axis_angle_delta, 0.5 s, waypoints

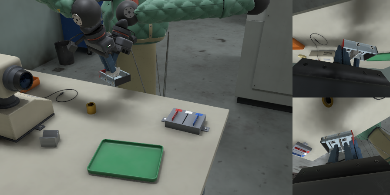R 745 -205 134, -18 27 -95, -85 -53 1, 18. L 702 -212 113, 26 -42 -87, 85 53 0, 2. Camera 1635 -231 503, -86 15 -49, 17 98 -1

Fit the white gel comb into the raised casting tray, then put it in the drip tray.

right position: -0.1 0.1 -0.2; rotation: -0.22 -0.80 0.55 0.1; gripper: 0.0
left position: 0.0 0.0 0.0; rotation: 0.04 -1.00 -0.05 0.1; gripper: 0.0
